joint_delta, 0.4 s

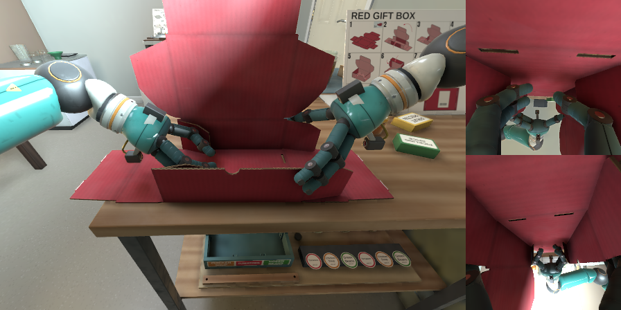R joints 41 56 -41 96 103 -54 -146, 465 -129 62, 12 76 -63, -99 16 1, 126, tips 0 -96 131, 12 95 133, -12 94 134. L joints 41 27 -27 79 -91 73 22, 477 23 34, -4 -82 -57, 100 -6 1, 33, tips 0 24 144, 12 -24 145, -12 -29 145. Torso joints 484. Base. Head -4 37. Camera 195 -6 255, 80 -6 -60, -7 -100 0

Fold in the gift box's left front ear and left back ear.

R500497500497501499498500t500502501i500497502m500499500 L485523515514514514490522t500514502i500491501m500494501 B500500500
